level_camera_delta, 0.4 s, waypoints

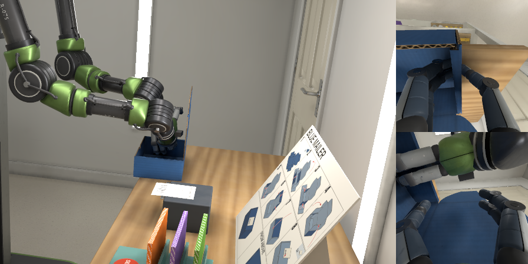R -37 369 1385, 18 2 98, -1 -100 2, 91, tips 0 -69 142, 12 39 147, -12 39 147. L -81 478 1448, 18 98 10, 11 -12 99, 5, tips 0 2 145, 12 -22 144, -12 -19 146. Base. Camera 503, 3 27 96, 100 -9 0

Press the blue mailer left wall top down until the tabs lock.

R492487393501500500473t500527504i500500500m500500500 L537502497500501500495t500492496i500507498m500507498 B500500500
